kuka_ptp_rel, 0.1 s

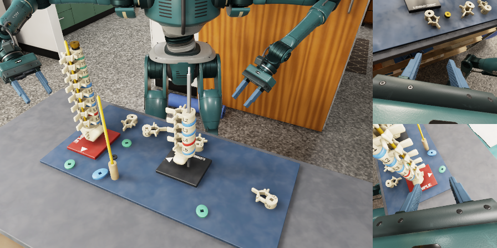R joints 97 94 -105 93 -50 55 -65, 446 -455 205, 49 53 -69, 74 -68 0, 60. L joints 93 83 -126 131 -98 21 -19, 356 199 113, 35 -62 -70, -87 -49 0, 55. Torso joints 382. Base. Camera 1246 -26 701, -79 3 -61, 3 100 0

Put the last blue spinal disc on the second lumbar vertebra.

R: PTP_REL {A1 -1.87, A2 -4.15, A3 -0.59, A4 -3.71, A5 3.04, A6 -1.19, A7 -2.72}
L: PTP_REL {A1 0.00, A2 0.06, A3 0.00, A4 0.06, A5 -0.08, A6 0.01, A7 0.03}
